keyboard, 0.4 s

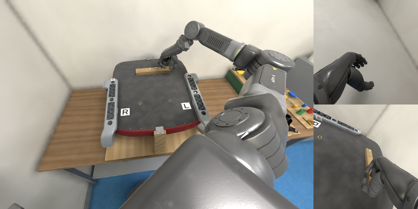R 60 397 584, 1 100 -3, -95 2 31, 6, tips 17 32 107, 18 63 108, 7 44 74, -10 40 66, -21 39 59. L -513 356 66, -59 29 75, 37 93 -6, 60, tips 15 -9 124, 21 -84 125, 4 -84 125, -13 -85 121, -28 -87 109. Base. Head -43 50. Camera 709, 0 77 64, 100 0 0

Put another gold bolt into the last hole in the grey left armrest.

R> a54 f8 w54 i1 e8 x1 L> a1 x1
